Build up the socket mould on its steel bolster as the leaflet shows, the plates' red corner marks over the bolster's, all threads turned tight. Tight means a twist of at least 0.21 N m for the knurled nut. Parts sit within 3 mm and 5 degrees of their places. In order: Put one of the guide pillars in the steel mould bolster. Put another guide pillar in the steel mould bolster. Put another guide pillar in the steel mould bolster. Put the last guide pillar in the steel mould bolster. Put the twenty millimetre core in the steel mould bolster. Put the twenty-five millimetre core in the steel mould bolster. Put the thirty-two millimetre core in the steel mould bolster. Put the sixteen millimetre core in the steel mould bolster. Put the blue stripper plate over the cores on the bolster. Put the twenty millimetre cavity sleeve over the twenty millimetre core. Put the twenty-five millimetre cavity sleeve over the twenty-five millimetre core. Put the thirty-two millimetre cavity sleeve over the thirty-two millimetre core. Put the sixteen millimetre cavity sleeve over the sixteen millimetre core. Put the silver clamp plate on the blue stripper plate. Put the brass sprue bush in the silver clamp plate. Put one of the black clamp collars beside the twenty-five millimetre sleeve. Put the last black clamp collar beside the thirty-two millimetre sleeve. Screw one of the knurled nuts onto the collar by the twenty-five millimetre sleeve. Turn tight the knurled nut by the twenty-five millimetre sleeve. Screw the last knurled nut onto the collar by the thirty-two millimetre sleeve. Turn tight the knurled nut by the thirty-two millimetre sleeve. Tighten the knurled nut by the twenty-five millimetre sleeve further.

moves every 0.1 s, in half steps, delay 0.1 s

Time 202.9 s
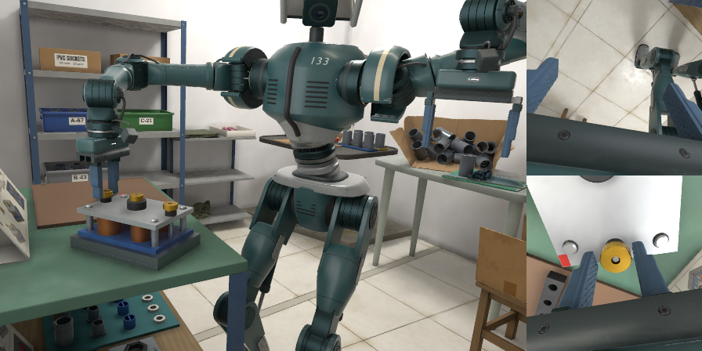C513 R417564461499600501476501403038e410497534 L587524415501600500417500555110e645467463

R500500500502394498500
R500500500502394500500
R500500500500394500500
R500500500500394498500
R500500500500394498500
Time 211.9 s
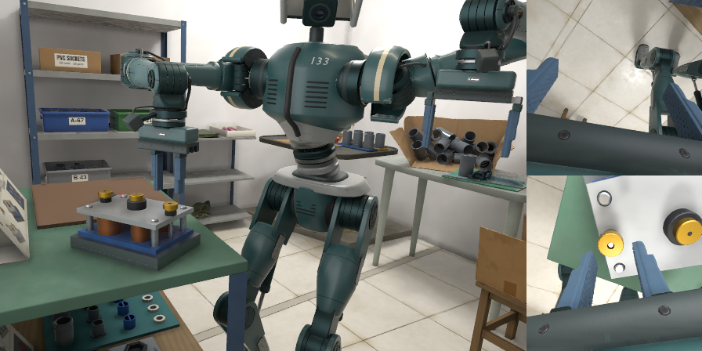C513 R456555444500600499405500530038e421496511 L587524415501600500417500555110e645468463

R504516500500480500500
hold
R500500500
hold
R500502500
R500512500
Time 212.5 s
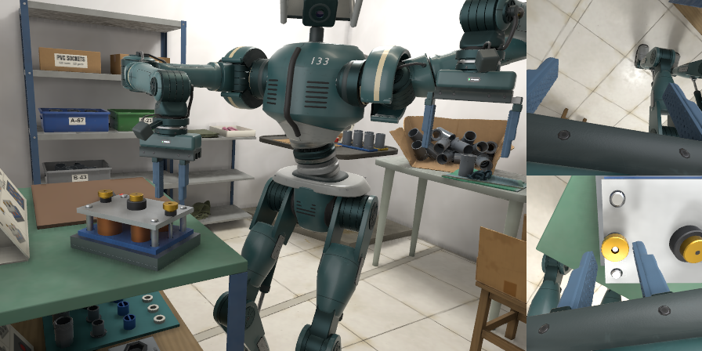C513 R457558443500600499401500517038e422498510 L587524415501600500417500555110e645468463

R498524500
R498526500
R500522502
R500512500
R500504500
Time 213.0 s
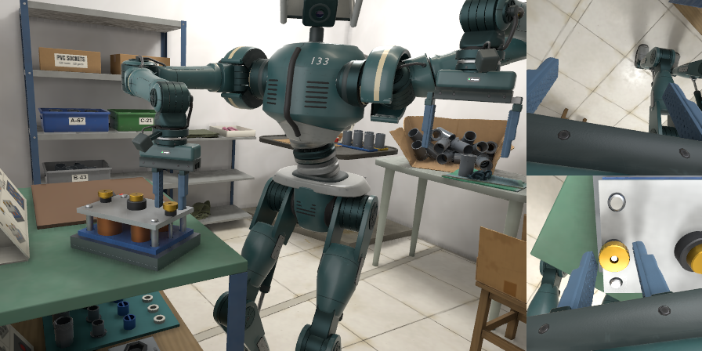C513 R457563443500600500401500517038e422500510 L587524415501600500417500555110e645468463

hold
R500500500500500500462
hold
hold
hold
R500500500500508500500
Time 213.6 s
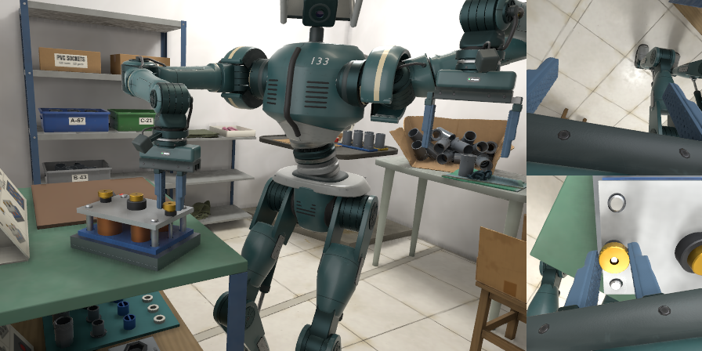C513 R457563443500600499401500517029e422500510 L587524415501600500417500555110e645468463

R500500500500544500500
R500500500500584500500
R500500500500602500500
R500500500500606500500e500496500
R500500500500606500500
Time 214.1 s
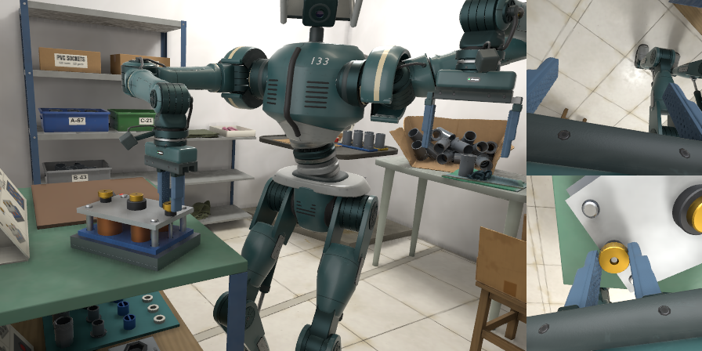C513 R457564443500600499430500571029e422501510 L587524415501600500417500555110e645468463

R500500500500606500500
R500500500500606500500
R500500500500606500500
R500500500500606500500
R500500500500606500500
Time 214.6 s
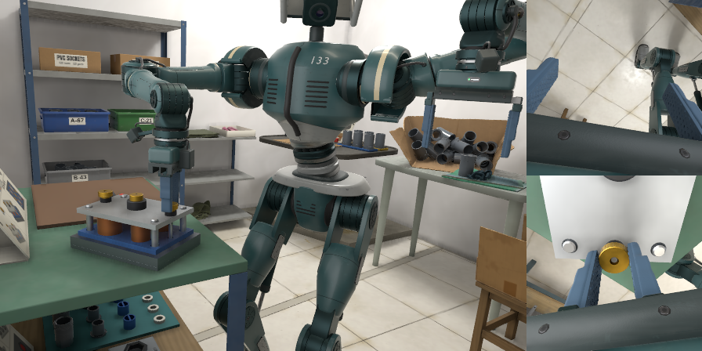C513 R457564443500600500513500599029e422501510 L587524415501600500417500555110e645467463

R500500500500606500500
R500500500500606500500
R500500500500606500500e502494496
R500500500500606500500
R500500498500606500500
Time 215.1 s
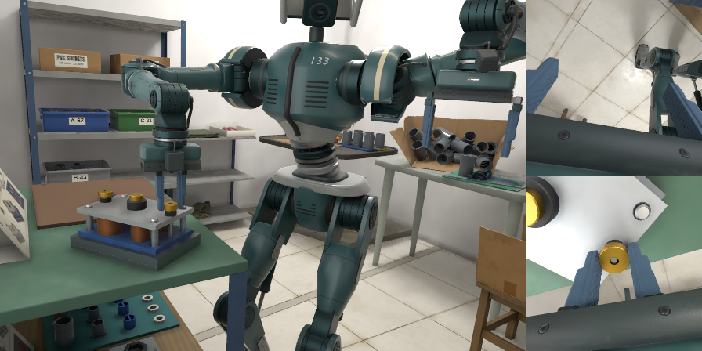C513 R457564444500600500590500543029e422501510 L587524415501600500417500555110e645468463

R500500498500606500500
R500500500500608500500
R500500502500608500500
R500500502502606500500
R500500500502606500500
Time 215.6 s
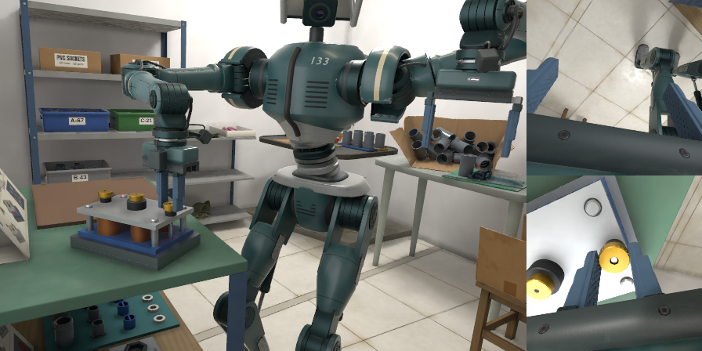C513 R457564444500600500580500439030e422502510 L587524415501600500417500555110e645468463

R500500498500606500500
R500502500500608502500
R502502500500606502500
R500502500500606500500
R500500500502608500500
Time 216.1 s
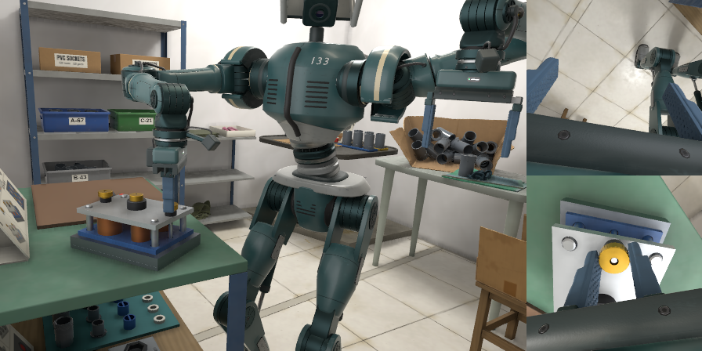C513 R457564443500600499492499400030e422504510 L587524415501600500417500555110e645468463

R500500500500598500500
R500500500500564500500e500498500
hold
R500500500
hold
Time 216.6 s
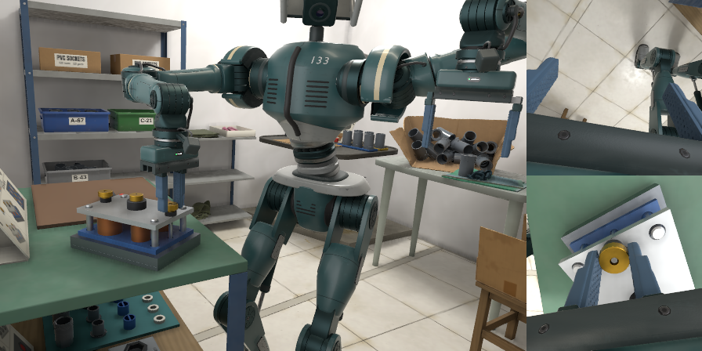C513 R457564443500600500439500421029e422504510 L587524415501600500417500555110e645467463

R500500500500500500510
R500500500500500500509
hold
hold
R500496500
R498474502
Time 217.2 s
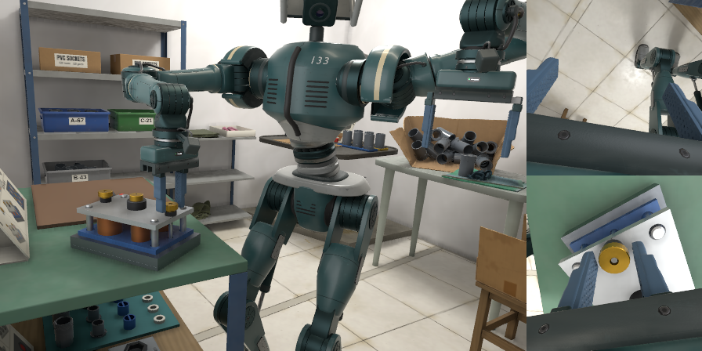C513 R457564443500600500439500421038e422504510 L587524415501600500417500555110e645467463

R494450508
R482442533
R467446562500502500500
R456456578
R451466587
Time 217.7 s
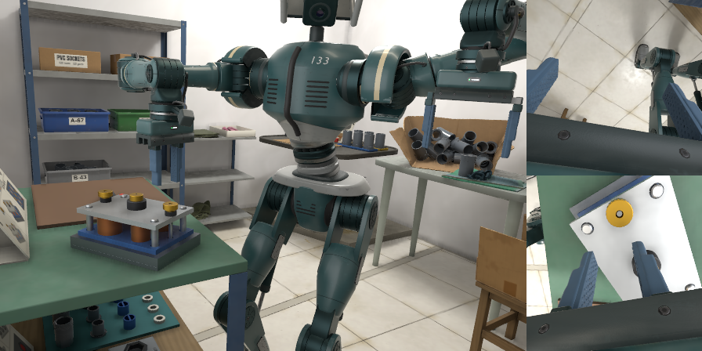C513 R453552451500600499439499421038e417499517 L587524415501600501417500555110e645467463

R449476591
R449480591
R449484591
R447486591
R447488593
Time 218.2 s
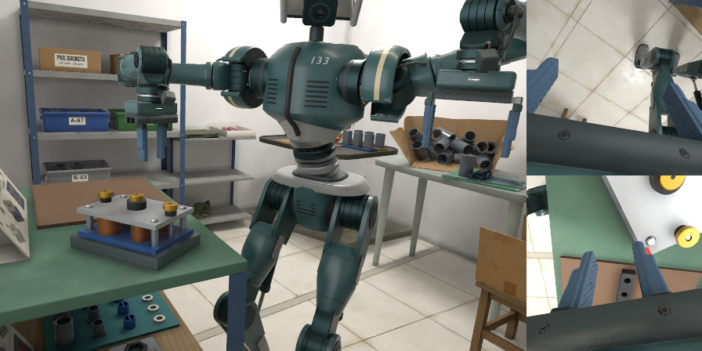C513 R438545478500600499439499421038e408496544 L587524415501600501417500555110e645467463

R449492593
R449492593
R449492591
R451494587
R454496581
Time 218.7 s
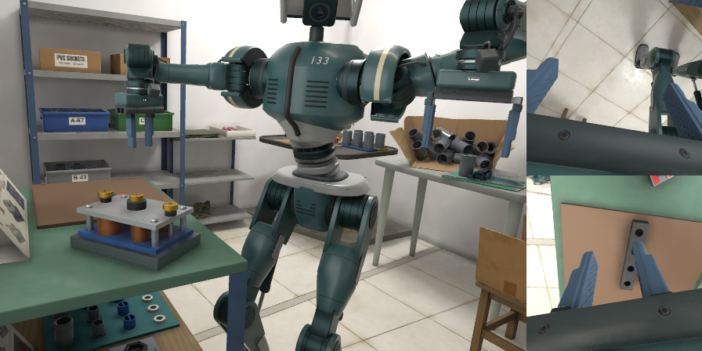C513 R425542501500600499439499421038e409496574 L587524415501600501417500555110e645467463

R465496562
R476498543
R487500521
hold
hold
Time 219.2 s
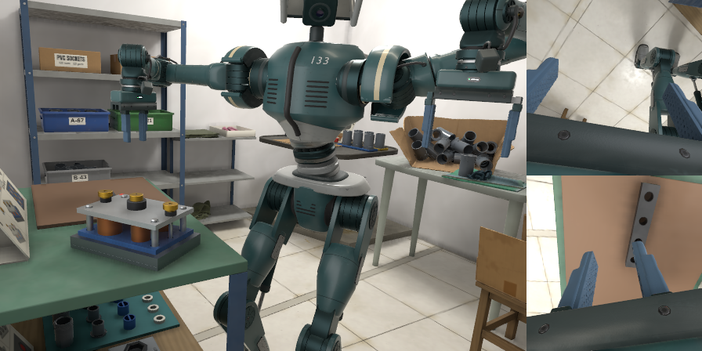C513 R417542516500600499439499421038e415496591 L587524415501600500417500555110e645467463

R500500500
hold
hold
hold
hold
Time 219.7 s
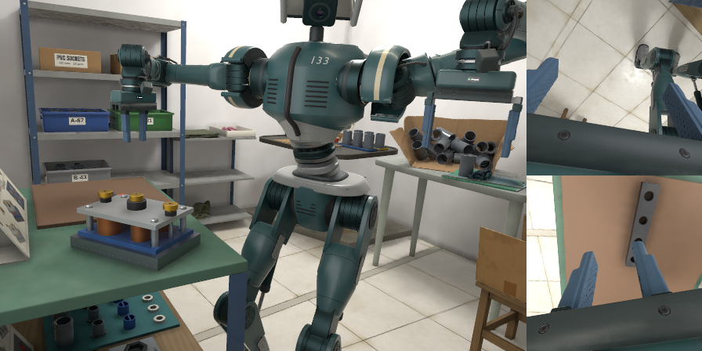C513 R417542516500600499439499421038e414496591 L587524415501600500417500555110e645467463

hold
hold
hold
hold
hold
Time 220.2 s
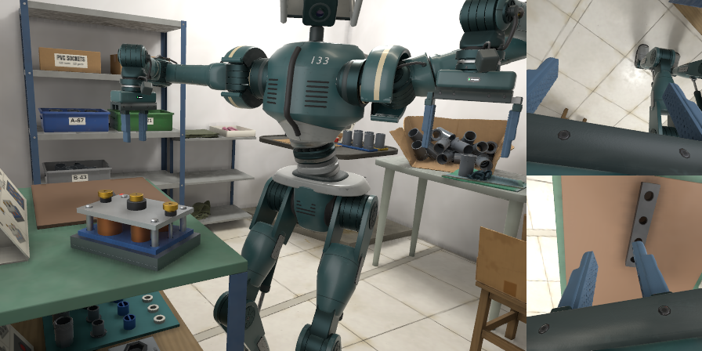C513 R417542516500600499439499421038e414496591 L587524415501600500417500555110e645467463

done
